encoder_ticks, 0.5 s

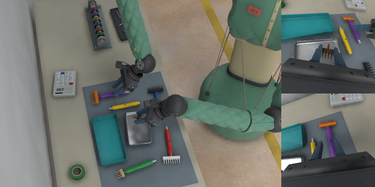R joints -42 134 22 118 63 -68 -56, 751 -474 51, 40 -53 -75, -80 -60 0, 35. L joints 59 0 -51 83 -120 72 -14, 838 -315 56, 18 -71 -68, -97 -25 0, 35. Torso joints 557. Camera 1620 117 1555, -49 -26 -83, -44 90 -2
1564,3569,2298,3391,2761,1276,1407,35,2719,2053,1465,2992,687,2864,1889,35,557

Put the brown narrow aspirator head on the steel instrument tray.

1567,3571,2289,3404,2734,1262,1427,35,2727,2051,1469,2968,714,2866,1850,0,557
